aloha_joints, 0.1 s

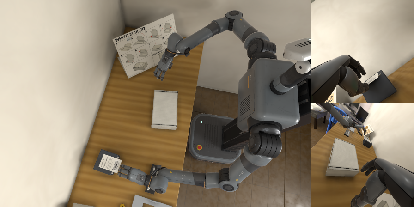R joints 23 67 -32 118 80 -57 -18, 523 -198 164, 0 0 -100, 50 87 0, 80, tips 17 -2 124, 28 95 125, 6 95 125, -17 95 121. L joints 6 33 -11 68 5 22 29, 671 398 101, 81 -14 -57, -57 9 -82, 23, tips 17 -27 124, 25 -67 125, 6 -67 124, -14 -67 121. Torso joints 722. Base. Camera 486 406 1309, 6 -33 -94, -99 -15 -1
[0.113, 0.569, -0.184, 1.194, 0.091, 0.388, 0.505, 0.24, 0.017, -0.027, 0.124, 0.025, -0.067, 0.125, 0.006, -0.067, 0.124, -0.014, -0.067, 0.121, 0.410, 1.166, -0.552, 2.058, 1.392, -1.001, -0.316, 0.83, 0.017, -0.002, 0.124, 0.028, 0.095, 0.125, 0.006, 0.095, 0.125, -0.017, 0.095, 0.121, 0.722, 0.000, 0.000, 0.000]

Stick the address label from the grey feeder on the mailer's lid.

[0.167, 0.546, -0.206, 1.097, 0.102, 0.429, 0.485, 0.20, 0.017, -0.028, 0.124, 0.025, -0.066, 0.125, 0.006, -0.066, 0.124, -0.014, -0.067, 0.121, 0.410, 1.166, -0.552, 2.058, 1.392, -1.001, -0.316, 0.83, 0.017, -0.002, 0.124, 0.028, 0.094, 0.124, 0.006, 0.095, 0.125, -0.017, 0.095, 0.121, 0.722, 0.000, 0.000, 0.000]
